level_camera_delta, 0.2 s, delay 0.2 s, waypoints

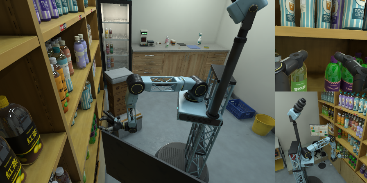R -283 919 967, -98 -20 -8, -8 0 100, 65, tips 0 -45 176, 30 124 158, 0 43 178, -30 124 157. Base. Camera 1832, 2 52 85, 100 -3 0

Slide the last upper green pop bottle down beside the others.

R525425433500478501501t500500500i500500500m500500500r500500500 B500500500
